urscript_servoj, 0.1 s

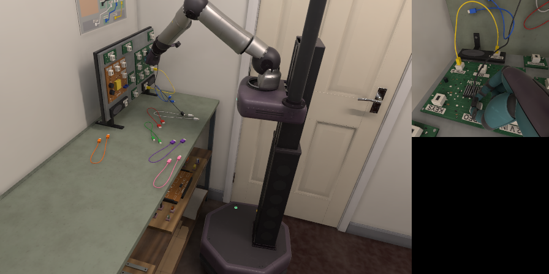R joints -3 58 -39 83 -116 -3 -22, 675 -351 1134, 68 -73 -5, -2 5 -100, 7, tips 15 30 124, 17 59 126, 7 45 63, -10 43 56, -22 41 50. Torso joints 865. Base. Camera 144 1252 1667, 9 -84 -53, -99 -15 7
servoj([-0.0475, 1.0159, -0.6787, 1.4490, -2.0304, -0.0604, -0.3771])
rq_move(237)
set_thumb([0.015, 0.030, 0.124])
set_index([0.017, 0.059, 0.126])
set_middle([0.007, 0.045, 0.063])
set_ring([-0.010, 0.043, 0.056])
set_little([-0.022, 0.041, 0.050])
set_torso([0.865])
set_base([0.000, 0.000, 0.0000])

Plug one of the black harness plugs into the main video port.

servoj([-0.0522, 1.0228, -0.6892, 1.4416, -2.0294, -0.0682, -0.3715])
rq_move(221)
set_thumb([0.016, 0.024, 0.124])
set_index([0.017, 0.066, 0.126])
set_middle([0.007, 0.045, 0.064])
set_ring([-0.010, 0.042, 0.057])
set_base([0.000, 0.000, -0.0004])
